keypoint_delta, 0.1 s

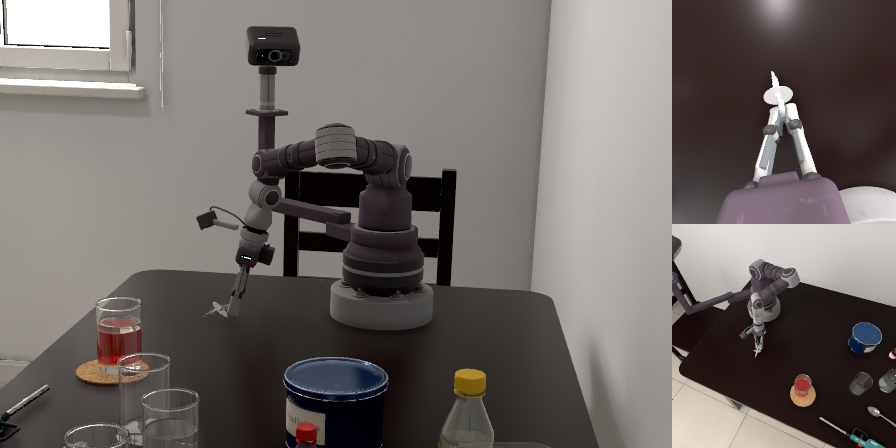R -147 497 1605, -24 97 1, 5 0 100, 4. Camera 526, 1 22 98, 100 -3 0

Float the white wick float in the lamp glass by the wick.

R490463485493496494500500483
